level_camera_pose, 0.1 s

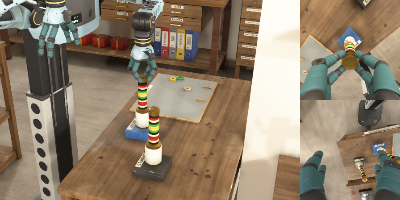R -287 501 1304, 0 100 0, 52 0 86, 112, tips 19 -66 131, 19 66 131, -19 66 131, -19 -66 131. L -24 698 1495, 0 100 0, -91 0 -42, 19, tips 18 18 131, 19 -17 132, -19 -16 131, -19 18 131. Base. Camera 953, 0 47 88, 100 -1 0
R428625576500600500552500586112t500500500i500500500m500500500r500500500 L494674624500600500409500458019t500500500i500500500m500500500r500500500 B500500500

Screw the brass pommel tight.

L494675624500600500401500514005t500494498i500512495m500510496r500488496
